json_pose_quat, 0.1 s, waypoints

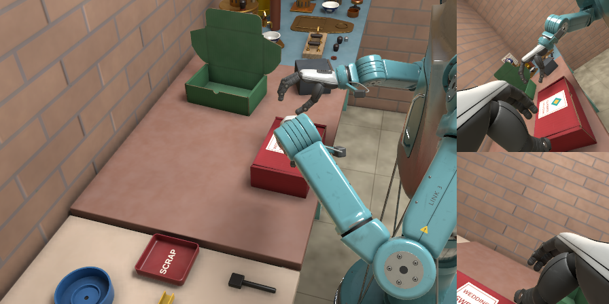R 442 -76 161, 55 35 -76, 82 -5 57, 45, tips 15 17 125, 21 77 125, 4 76 125. L 387 149 182, 9 -25 -96, -31 91 -26, 45, tips 15 -17 124, 21 -77 125, 4 -77 126. Base. Camera 235 942 849, 28 -72 -64, -94 -33 -5
{"right": {"position": [0.442, -0.076, 0.161], "rotation": [0.088, 0.641, 0.685, 0.335], "gripper": 0.045, "thumb": [0.015, 0.017, 0.125], "index": [0.021, 0.077, 0.125], "middle": [0.004, 0.076, 0.125]}, "left": {"position": [0.387, 0.149, 0.182], "rotation": [0.024, -0.164, 0.978, -0.130], "gripper": 0.045, "thumb": [0.015, -0.017, 0.124], "index": [0.021, -0.077, 0.125], "middle": [0.004, -0.077, 0.126]}, "base": [0.000, 0.000, 0.000]}

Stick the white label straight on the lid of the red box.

{"right": {"position": [0.444, -0.080, 0.163], "rotation": [0.089, 0.641, 0.685, 0.335], "thumb": [0.015, 0.016, 0.124], "middle": [0.004, 0.077, 0.125]}, "left": {"position": [0.384, 0.155, 0.184], "rotation": [0.022, -0.169, 0.977, -0.129], "gripper": 0.046, "thumb": [0.014, -0.016, 0.124]}}
